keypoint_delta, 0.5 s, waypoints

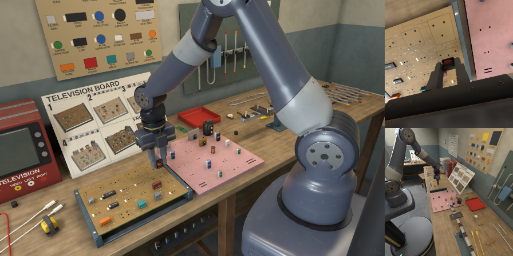R -125 483 688, 0 100 0, 82 0 57, 25. Base. Camera 564, -2 47 88, 100 4 0

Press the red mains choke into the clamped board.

R437502373520501512478501483 B500500500
